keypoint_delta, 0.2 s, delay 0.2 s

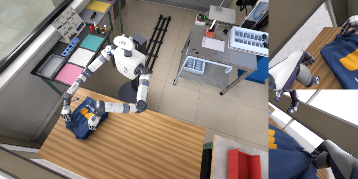R -603 1236 345, 12 70 -70, 12 -71 -69, 0, tips 15 37 126, 21 52 126, 4 51 126, -12 47 122, -27 49 109. L -336 1130 294, -1 100 0, 65 0 76, 50, tips 14 -14 124, 21 -79 125, 4 -79 125, -13 -80 121, -28 -81 110. Base. Camera 1333, -1 88 48, 100 1 0

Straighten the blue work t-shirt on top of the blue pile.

R499476506504503503504503502t502517494i499490496m500496498r500501500l500500500 L500500500503499504497499497t500500500i500500500r500500500l500500500 B500500500
